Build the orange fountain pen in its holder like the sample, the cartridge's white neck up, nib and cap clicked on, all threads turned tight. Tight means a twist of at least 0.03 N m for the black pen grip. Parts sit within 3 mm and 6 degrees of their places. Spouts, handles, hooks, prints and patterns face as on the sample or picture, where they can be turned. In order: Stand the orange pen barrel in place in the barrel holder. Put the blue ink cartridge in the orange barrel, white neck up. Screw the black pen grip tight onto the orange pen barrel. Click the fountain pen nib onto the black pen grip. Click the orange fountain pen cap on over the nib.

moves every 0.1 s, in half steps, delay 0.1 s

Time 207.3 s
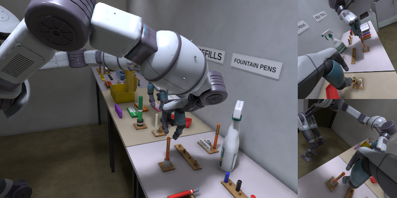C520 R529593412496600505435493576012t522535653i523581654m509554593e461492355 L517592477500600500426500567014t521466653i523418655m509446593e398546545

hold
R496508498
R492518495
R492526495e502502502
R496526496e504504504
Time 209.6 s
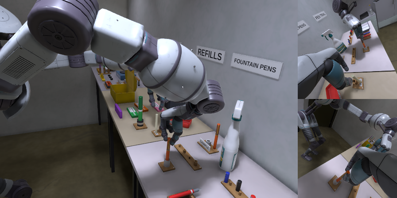C520 R527600411496600505435493576001t522543653i524574655m509554592e462494355 L517592477500600500426500567014t521466653i523418655m509446593e398546545

Rt501509497i501492497
Ri501492498m500500496
Rt501509498m500500496
Rm500500496
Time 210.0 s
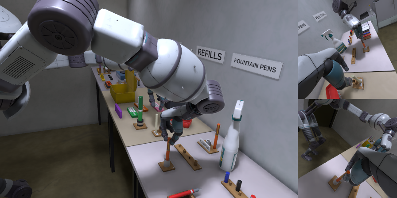C520 R528600411496600505435493576000t522544653i524573655m509554587e462494355 L517592477500600500426500567014t521466653i523418655m509446593e398546545

Rm500500496
R500500500498502500500
R500500500498514500500m500500496
R500500500500524500500
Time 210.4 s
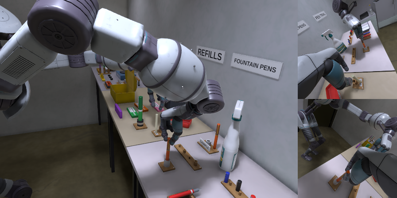C520 R528600411496600504438494579000t521544653i524573655m509554583e461493355 L517592477500600500426500567014t521466653i523418655m509446593e398546545

R500500500502518500500m500500497
Rm500501498
hold
hold
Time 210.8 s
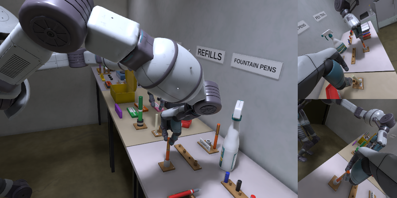C520 R528600411496600506445493583000t521544653i524574655m509555580e460492353 L517592477500600500426500567014t521466653i523418655m509446593e398546545

hold
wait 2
Rt501504499i501496499
Rt500501500i500499500
Rt500499500i500501500
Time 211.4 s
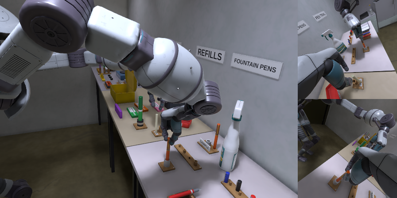C520 R528600412496600506445493583001t521543653i524575655m509555580e460492353 L517592477500600500426500567014t521466653i523418655m509446593e398546545

hold
Rt500499500i500501500
Rt500499500
Rt500494500i499505500m500500501
Rt500493500i499507500m500499506
Ri499505500m500499505
Rm500497506
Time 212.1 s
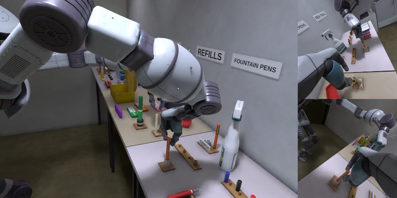C520 R528600411496600506445493583010t521537653i523581655m509554583e460492353 L517592477500600500426500567014t521466653i523418655m509446593e398546545

Rm500500507
Ri500499500
Rm499502505
hold
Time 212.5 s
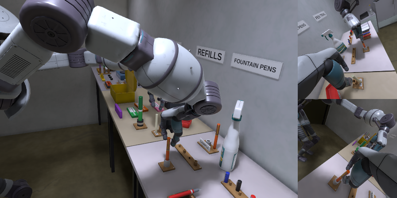C520 R528600411496600506445493583011t521536653i523581655m509554591e460492353 L517592477500600500426500567014t521466653i523418655m509446593e398546545

R500492500
R500476500m500500501
R502458498
R506446496
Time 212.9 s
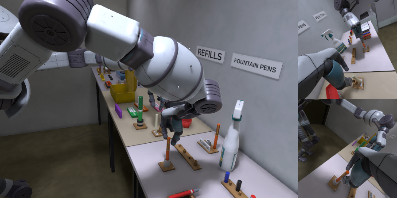C520 R528597411496600506445493583011t521536653i523581655m508554593e459490353 L517592477500600500426500567014t521466653i523418655m509446593e398546545

R514446495
R524458494
R522478493
R512492497
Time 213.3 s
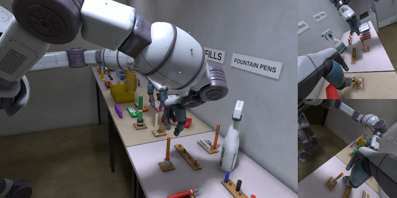C520 R531586410496600506445493583011t521536653i523581655m508554593e458488354 L517592477500600500426500567014t521466653i523418655m509446593e398546545

hold
hold
hold
hold
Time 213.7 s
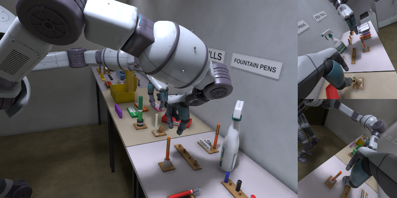C520 R532586410496600506445493583011t521536653i523581655m508554593e458488354 L517592477500600500426500567014t521466653i523418655m509446593e398546545

hold
hold
hold
hold
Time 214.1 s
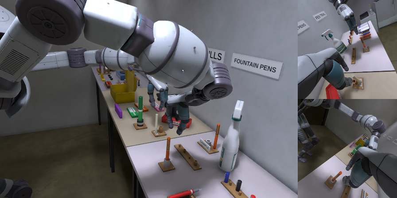C520 R532586410496600506445493583011t521536653i523581655m508554593e458488354 L517592477500600500426500567014t521466653i523418655m509446593e398546545

hold
hold
hold
hold
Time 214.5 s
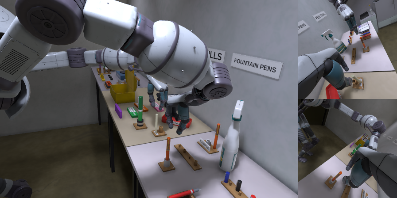C520 R532586410496600506445493583011t521536653i523581655m508554593e458488354 L517592477500600500426500567014t521466653i523418655m509446593e398546545

done
